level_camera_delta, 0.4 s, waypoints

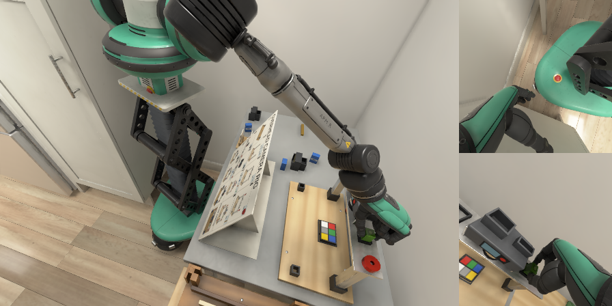R 330 457 198, -2 98 -22, 96 -5 -29, 6, tips 15 32 124, 15 61 125, 7 45 63, -10 43 56, -22 42 51. L -384 968 971, -46 76 -46, -65 -64 -41, 96, tips 15 12 123, 21 -106 124, 4 -106 125, -13 -107 122, -28 -104 102. Base. Camera 1484, 2 72 70, 100 -3 0

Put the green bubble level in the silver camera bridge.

R500511500499500502494t502515495i503486495m500500500r500500500l501499501 L500500500499500501500t500500500i500500500m500500500 B500500500
